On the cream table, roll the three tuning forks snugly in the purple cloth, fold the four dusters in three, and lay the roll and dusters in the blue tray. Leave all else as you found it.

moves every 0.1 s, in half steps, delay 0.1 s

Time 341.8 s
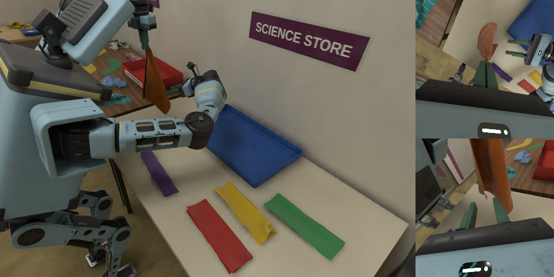C538 R456624494411537527529500596036e491614404 L433580503500600499587500451002e362547524

R500500500
hold
hold
R491506499
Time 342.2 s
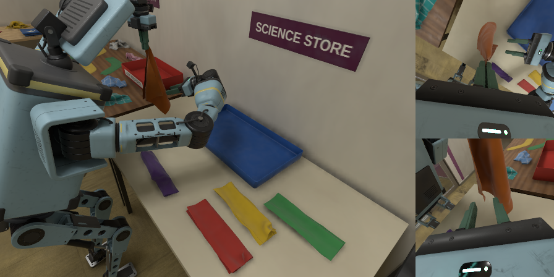C538 R456624494411537528530500595036e491614404 L433580503500600499587500451002e362547524

R482514498
R474518499
R473518502
R472518504
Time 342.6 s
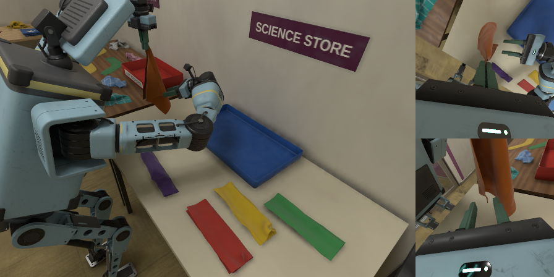C538 R451628494411537528530500595036e490616404 L433580503500600499587500451002e362547524

R472516504
R471514507
R469512510502500499497
R473510508
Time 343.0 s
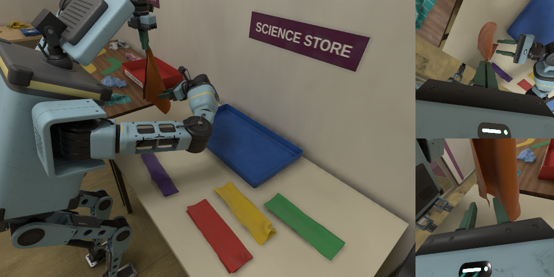C538 R445631496412537528530500595033e490619404 L433580503500600499587500451002e362547524

R479508506
R489504504
hold
hold
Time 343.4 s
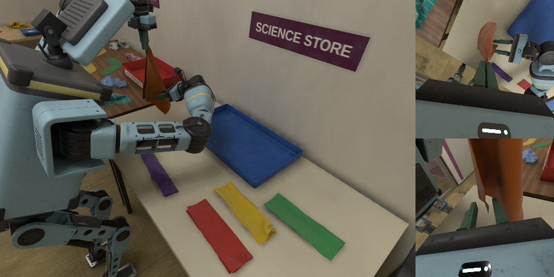C538 R442632497412537528530499595033e489620405 L433580503500600499587500451002e362547524

hold
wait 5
R502500499499500498494
hold
R500500500500500500494
